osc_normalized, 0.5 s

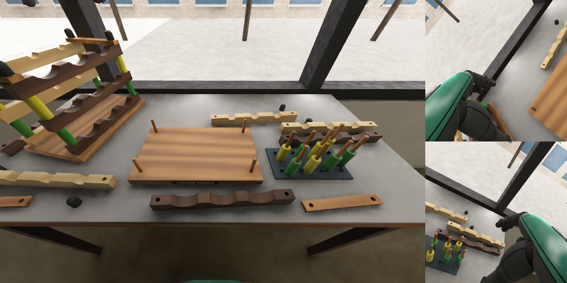R 377 -447 1158, 20 15 -97, 98 -11 18, 96, tips 15 -12 123, 23 106 124, 6 106 125, -10 40 66, -21 39 59. L 566 251 1176, 0 0 -100, -91 42 0, 96, tips 15 12 123, 21 -106 124, 4 -106 125, -13 -107 122, -28 -104 102. Base. Head 0 30. Camera 202 0 1183, 70 0 -71, 0 -100 0

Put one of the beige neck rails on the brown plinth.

[0.447, 0.256, 0.263, 0.312, -0.221, 0.123, -1.00, 0.000, 0.000, 0.000, 0.000, 0.000, 0.000, 0.000, 0.000, 0.000, 0.000, 0.000, 0.000, 0.000, 0.000, 0.000, 0.000, 0.000, 0.000, 0.000, 0.000, 0.000, -1.00, 0.000, 0.000, 0.000, 0.000, 0.000, 0.000, 0.000, 0.000, 0.000, 0.000, 0.000, 0.000, 0.000, 0.000, 0.000, 0.000, 0.000, 0.000, 0.000, 0.000]
